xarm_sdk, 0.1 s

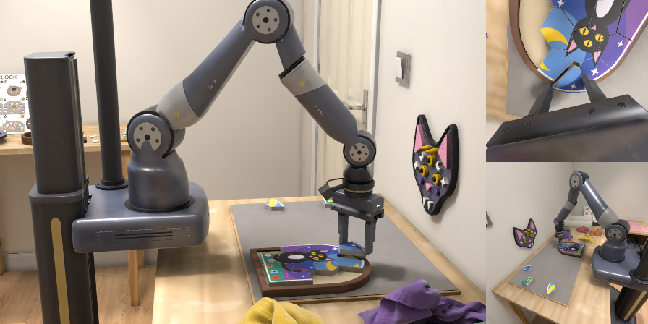R 498 -150 68, 0 0 -100, -57 82 0, 60. Base. Camera 89 -1400 611, 12 96 -26, 99 -13 -1
arm.set_servo_cartesian([498.0, -149.8, 67.9, 180.0, -0.1, -145.3])
arm.set_gripper_position(462)
base.move(0.0, 0.0, 0.0)

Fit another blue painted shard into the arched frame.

arm.set_servo_cartesian([499.7, -149.7, 66.3, 180.0, -0.1, -145.1])
arm.set_gripper_position(436)
base.move(-0.2, 0.0, 0.0)
